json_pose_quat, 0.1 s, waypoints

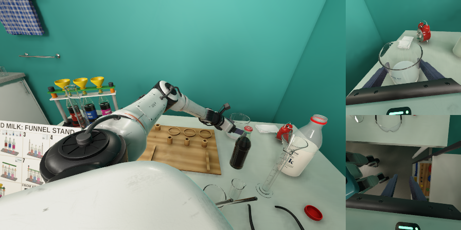R 377 -190 196, 12 17 -98, 81 -59 0, 42. L 695 548 45, 87 -4 -50, -5 -100 0, 102. Base. Head 68 32. Camera 104 83 538, 32 79 -53, 93 -38 0
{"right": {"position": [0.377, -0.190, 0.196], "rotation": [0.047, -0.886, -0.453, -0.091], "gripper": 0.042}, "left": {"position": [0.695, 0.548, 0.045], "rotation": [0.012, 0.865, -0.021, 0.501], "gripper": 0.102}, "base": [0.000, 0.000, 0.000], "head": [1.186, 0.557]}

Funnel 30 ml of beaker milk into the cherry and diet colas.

{"left": {"position": [0.695, 0.552, 0.093], "rotation": [0.008, 0.867, -0.018, 0.498], "gripper": 0.092}, "base": [-0.001, 0.000, 0.000], "head": [1.169, 0.561]}
